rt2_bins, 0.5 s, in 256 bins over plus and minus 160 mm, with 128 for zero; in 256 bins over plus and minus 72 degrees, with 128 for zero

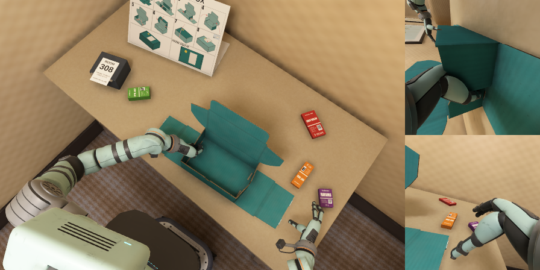R 470 -331 89, 50 45 -74, 86 -33 38, 81, tips 13 -10 104, 17 89 104, 3 86 106. L 478 112 27, 65 0 -76, 0 100 0, 0, tips 12 -33 104, 19 -44 105, 3 -43 105. Base. Camera 175 -142 1144, 30 22 -93, 57 -82 -1

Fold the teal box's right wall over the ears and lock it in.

0 123 129 97 128 131 123 69 128 140 129 128 117 129 128 118 128 128 130 128 117 129 128 255 130 117 119 127 136 123 129 132 125 128 128 128
